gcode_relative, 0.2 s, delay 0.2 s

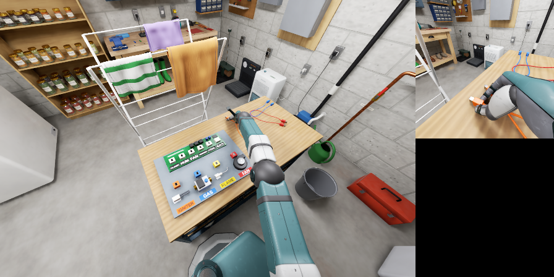R 475 749 14, -24 59 -77, 96 26 -10, 3, tips 16 34 124, 16 58 124, 6 45 62. Base. Head 58 52. Camera -20 237 684, 33 52 -79, 85 -53 0

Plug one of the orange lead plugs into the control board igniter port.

G91 G1 X-7.5 Y0.1 Z48.4 A-1.0 B-2.6 C2.8 S0.0
M100 (thumb) 0.2 -4.2 1.6
M100 (index) -0.5 2.7 1.1
